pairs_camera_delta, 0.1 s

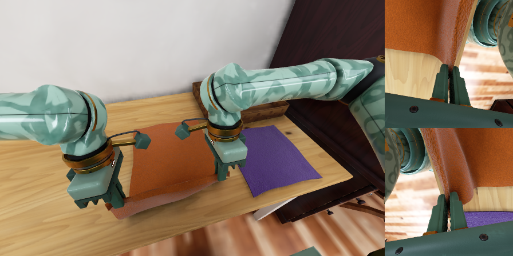R 71 115 348, 5 86 52, -24 -49 84, 6. L -164 160 308, 6 85 52, 23 50 -84, 5. Base. Head -14 46. Camera 1238, 0 -70 -72

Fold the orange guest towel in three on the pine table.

R: position x=-4 y=-5 z=+21 rotation rx=-1.5 ry=+0.4 rz=-0.4 grip=+1 | L: position x=-4 y=-5 z=+21 rotation rx=-1.5 ry=+0.4 rz=-0.4 grip=-1 | base forward=+0 left=+0 turn_left=+0.0 | head pan=+0.1 tilt=+0.0
